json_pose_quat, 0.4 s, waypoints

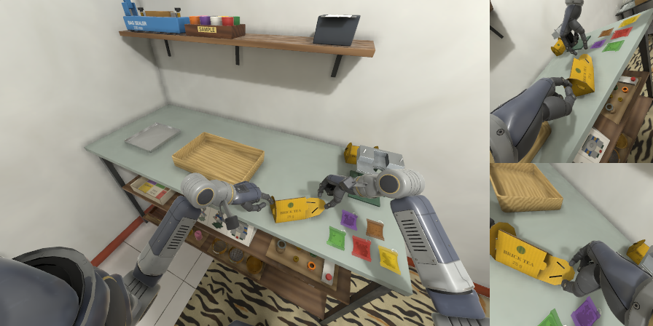R 552 -145 866, -10 23 -97, 92 40 0, 19, tips 15 23 125, 15 71 126, 6 43 74, -9 39 65, -21 38 58. L 455 80 861, 15 -15 -98, -70 68 -21, 0, tips 32 -78 94, 28 -110 121, 5 -40 64, -10 -38 59, -22 -37 55. Base. Camera 115 21 1371, 73 19 -66, 25 -97 0
{"right": {"position": [0.552, -0.145, 0.866], "rotation": [0.105, -0.545, -0.829, -0.068], "gripper": 0.019, "thumb": [0.015, 0.023, 0.125], "index": [0.015, 0.071, 0.126], "middle": [0.006, 0.043, 0.074], "ring": [-0.009, 0.039, 0.065], "little": [-0.021, 0.038, 0.058]}, "left": {"position": [0.455, 0.080, 0.861], "rotation": [0.039, -0.388, 0.916, -0.096], "gripper": 0.000, "thumb": [0.032, -0.078, 0.094], "index": [0.028, -0.110, 0.121], "middle": [0.005, -0.040, 0.064], "ring": [-0.010, -0.038, 0.059], "little": [-0.022, -0.037, 0.055]}, "base": [0.000, 0.000, 0.000]}

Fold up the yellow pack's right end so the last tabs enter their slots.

{"right": {"position": [0.554, -0.186, 0.832], "rotation": [0.144, -0.541, -0.823, -0.093], "thumb": [0.015, 0.024, 0.124], "middle": [0.006, 0.044, 0.074], "ring": [-0.010, 0.040, 0.065], "little": [-0.021, 0.039, 0.059]}, "left": {"position": [0.455, 0.081, 0.862], "thumb": [0.033, -0.078, 0.094], "index": [0.029, -0.109, 0.121], "middle": [0.005, -0.040, 0.065], "ring": [-0.010, -0.037, 0.058]}}
